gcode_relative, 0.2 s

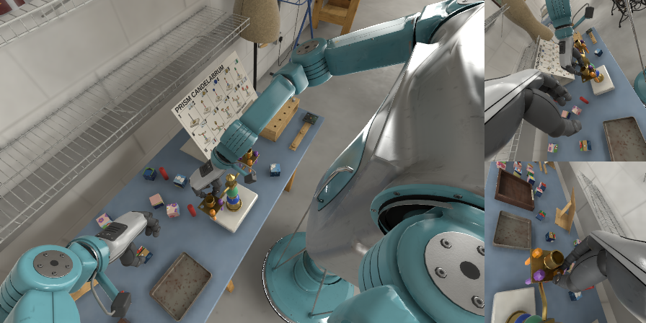R 409 135 236, -1 -1 -100, 66 75 -1, 4, tips 15 33 124, 16 58 126, 7 45 63. L 401 340 363, 0 0 -100, -33 94 0, 40, tips 15 -19 124, 24 -74 126, 6 -74 125. Base. Camera 145 347 875, 31 -46 -83, -85 -52 -3

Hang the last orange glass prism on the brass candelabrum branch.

T1 G91 G1 X0.0 Y0.0 Z0.0 A0.0 B0.0 C0.0 S0.0
T1 M100 (thumb) -1.9 -6.0 2.0
T1 M100 (index) -1.2 6.6 2.2
T2 G91 G1 X0.0 Y0.0 Z0.0 A0.0 B0.0 C0.0 S40.0
